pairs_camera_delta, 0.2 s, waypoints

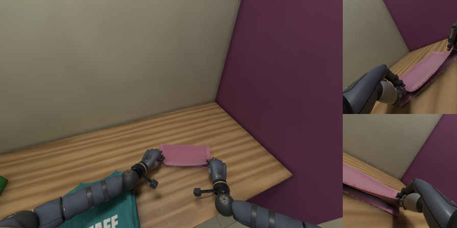R 198 263 709, 0 15 99, 14 -98 15, 0, tips 15 46 125, 23 56 127, 2 49 125, -12 47 122, -28 49 109. L -51 244 731, 38 37 85, -31 92 -25, 0, tips 17 -36 124, 22 -52 126, 6 -50 126, -12 -47 122, -28 -49 109. Base. Head 0 41. Camera 701, 0 -75 -66

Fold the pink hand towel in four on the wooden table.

R: position x=+0 y=+0 z=+0 thumb thumb_x=+5 thumb_y=+41 thumb_z=-25 index index_x=-4 index_y=-28 index_z=-13 middle middle_x=+3 middle_y=-10 middle_z=-5 little little_x=+1 little_y=+0 little_z=+0 | L: position x=+0 y=-1 z=+2 thumb thumb_x=+3 thumb_y=-39 thumb_z=-21 index index_x=-4 index_y=+26 index_z=-13 middle middle_x=-1 middle_y=+12 middle_z=-7 ring ring_x=+0 ring_y=-1 ring_z=+0 little little_x=+0 little_y=+0 little_z=+0 | base forward=+0 left=+0 turn_left=+0.0
